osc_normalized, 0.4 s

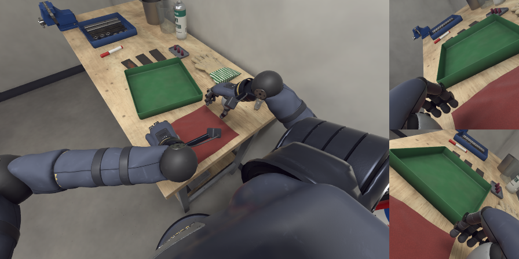R 386 -352 68, 13 10 -99, 99 2 13, 58, tips 15 10 124, 21 83 126, 4 84 125, -12 84 122, -27 86 109. L 372 -146 68, 23 -14 -96, -97 7 -24, 58, tips 15 -11 125, 21 -83 126, 4 -83 125, -12 -84 122, -27 -83 111. Camera 107 -44 527, 45 -34 -82, -61 -80 0

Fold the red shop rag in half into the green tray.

[-0.030, 0.013, -0.028, 0.004, 0.030, -0.001, -0.21, 0.000, 0.000, 0.000, 0.000, 0.000, 0.000, 0.000, 0.000, 0.000, 0.000, 0.000, 0.000, 0.000, 0.000, 0.000, -0.020, -0.017, -0.028, 0.013, 0.014, 0.003, -0.21, 0.000, 0.000, 0.000, 0.000, 0.000, 0.000, 0.000, 0.000, 0.000, 0.000, 0.000, 0.000, 0.000, 0.000, 0.000]
